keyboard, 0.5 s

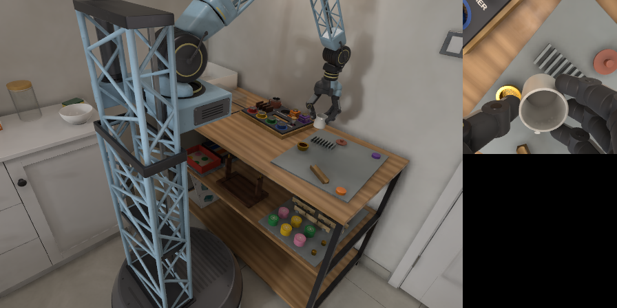R 441 555 1185, 0 100 1, 100 0 -9, 47, tips 0 -32 175, 30 25 177, 0 38 179, -30 24 176. Base. Camera 1499, 3 55 83, 100 -5 0

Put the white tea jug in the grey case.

> a38 r1 w132 q23 l1 x15
